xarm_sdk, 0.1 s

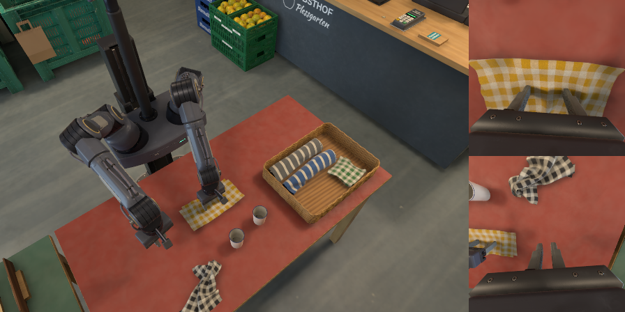R 603 -269 192, -1 0 -100, 17 -99 -1, 16. L 508 -2 13, 0 0 -100, -2 -100 0, 66. Base. Camera 1076 -299 1216, -48 35 -80, 61 80 -1
right.set_servo_cartesian([602.6, -269.3, 192.2, -179.7, 0.3, 9.6])
right.set_gripper_position(122)
left.set_servo_cartesian([508.2, -2.4, 13.4, 179.9, 0.0, -1.2])
left.set_gripper_position(511)
base.move(0.0, 0.0, 0.0)

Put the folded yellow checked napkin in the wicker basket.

right.set_servo_cartesian([603.2, -269.3, 191.7, -179.7, 0.4, 9.6])
left.set_servo_cartesian([508.1, -1.5, 9.7, 180.0, 0.1, -1.2])
left.set_gripper_position(472)
base.move(-0.1, 0.0, 0.0)
